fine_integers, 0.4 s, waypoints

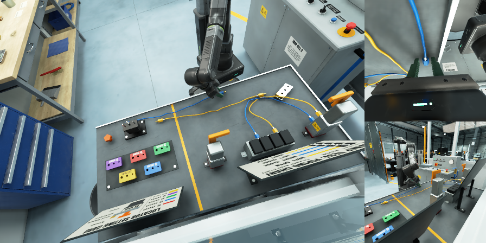R 405 -223 19, 8 54 -84, -99 15 0, 31. Base. Camera 875 -513 789, -47 4 -88, 40 90 -17
40525,-22328,1865,-17349,20149,5151,3101,0,0,0

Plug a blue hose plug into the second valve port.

40508,-22336,1837,-17348,20154,5155,0,3,4,1
